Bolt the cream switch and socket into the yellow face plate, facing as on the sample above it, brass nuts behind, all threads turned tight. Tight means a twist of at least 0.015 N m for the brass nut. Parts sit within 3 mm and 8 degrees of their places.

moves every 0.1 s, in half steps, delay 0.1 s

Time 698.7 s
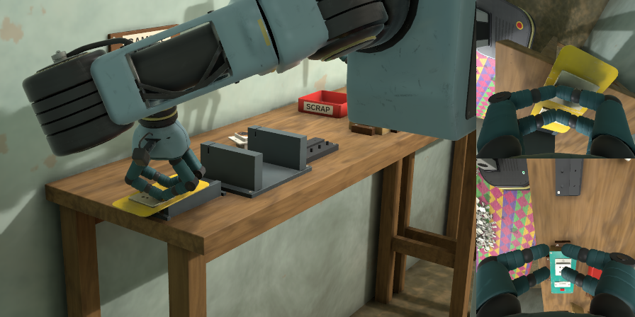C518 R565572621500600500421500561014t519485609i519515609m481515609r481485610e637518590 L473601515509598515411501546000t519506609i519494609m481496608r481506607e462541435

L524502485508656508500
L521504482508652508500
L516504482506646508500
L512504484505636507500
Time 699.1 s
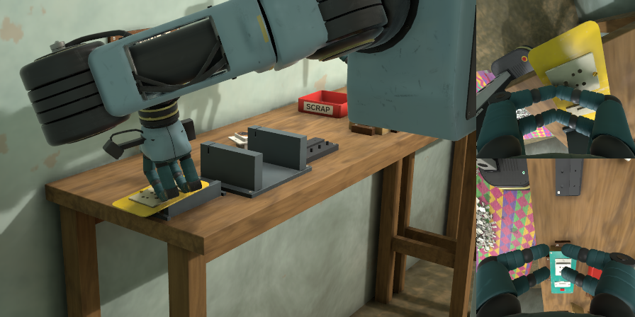C518 R565572621500600500421500561014t519485609i519515609m481515609r481485610e637518590 L476601512515599508475495597000t519506609i519494609m481496608r481506607e461539435

L509504485505626507500
L505504487504616505500
L503504488504608505500
L500504489504602505500
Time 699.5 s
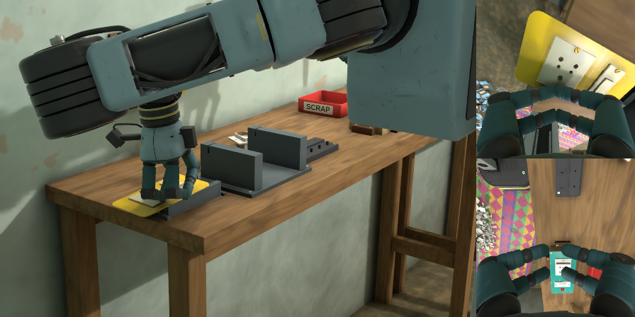C518 R565572621500600500421500561014t519485609i519515609m481515609r481485610e637518590 L476602509514599501540493591000t519506609i519494609m481496608r481506607e461538437

L499504492504598505500
L495504493502594505500e496484486
L496504495502586504500
L499504498502562504500
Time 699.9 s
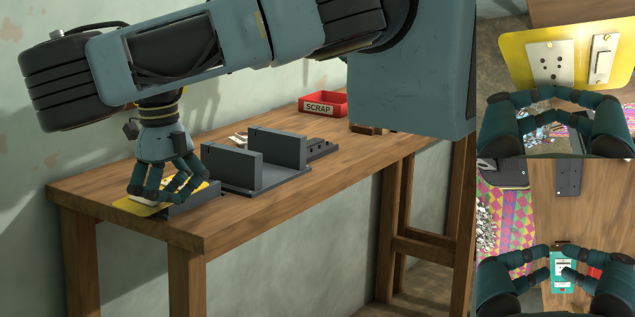C518 R565572621500600500421500561014t519485609i519515609m481515609r481485610e637518590 L474602507510599496583493556000t519505609i519493609m481496608r481506607e460536438

hold
L505502502500516500500
L506502504
hold
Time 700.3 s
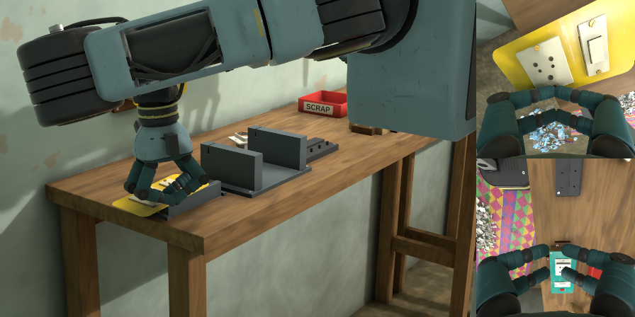C518 R565572621500600500421500561014t519485609i519515609m481515609r481485610e637518590 L474602507510599496588494548000t519505609i519493609m481496608r481506607e460535438

hold
L505502502
L502502499
hold
hold
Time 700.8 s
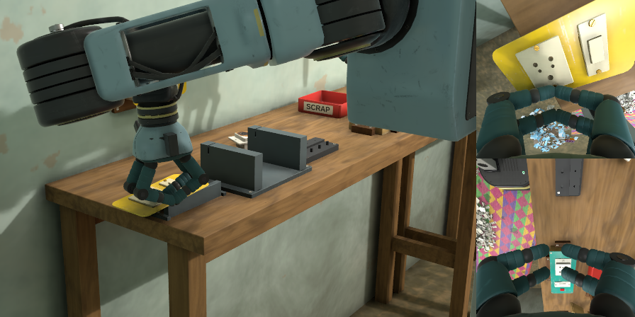C518 R565572621500600500421500561014t519485609i519515609m481515609r481485610e637518590 L474602507510599496588493547000t519505609i519493609m481496608r481506607e460535437

hold
hold
hold
hold
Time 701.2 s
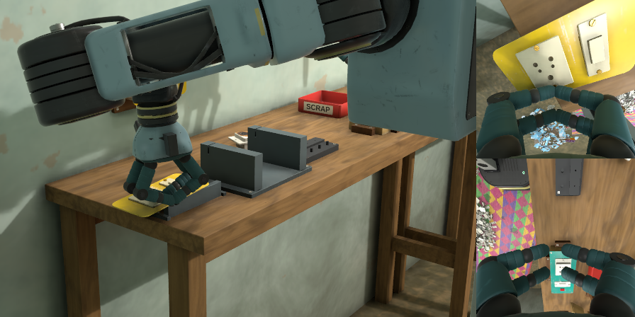C518 R565572621500600500421500561014t519485609i519515609m481515609r481485610e637518590 L474602506510599495588493547000t519505609i519493609m481496608r481506607e460535437

Lt500492493i500515487m500512489r500488490
L503500501500498500500t500497498i500505496m500504497r500496497
L505496502500486500500t500501500i500499500m500499500r500501500
L506490504499472498500t500503500i500496500m500497500r500503500
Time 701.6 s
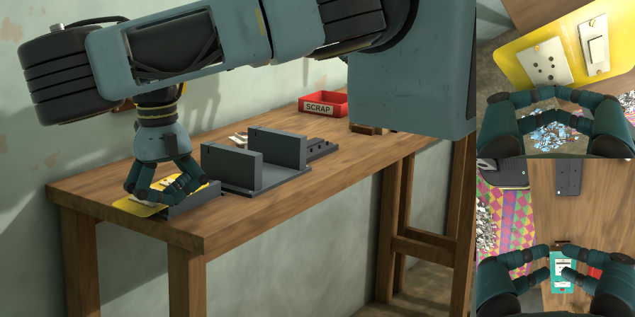C518 R565572621500600500421500561014t519485609i519515609m481515609r481485610e637518590 L474602506510599496588493548000t519505609i519493609m481495608r481506608e460535437

L506490504499474498500t500509500i500492500m500492500r500507500
Li500494500m500492500r500506500
Lr500505501
hold
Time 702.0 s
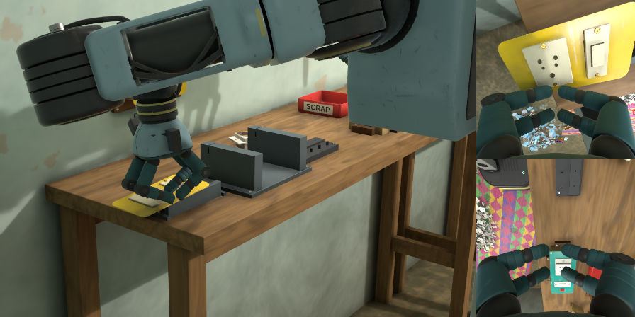C518 R565572621500600500421500561014t519485609i519515609m481515609r481485610e637518590 L474600507511599497581493558011t519514609i519486609m481488609r481513608e460535437

hold
hold
L508496508497454499500m500499500r500501500
L511490515496406495500
